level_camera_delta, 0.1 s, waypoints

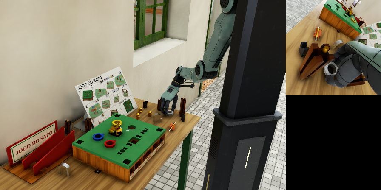R 201 832 1563, 0 100 0, -72 1 -69, 43, tips 19 24 149, 30 86 150, 8 85 150, -14 52 67. Base. Camera 857, 2 42 91, 100 -4 0

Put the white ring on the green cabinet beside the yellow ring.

R489442486500500500486t502526494i498486497m499488497r500500500 B500500500
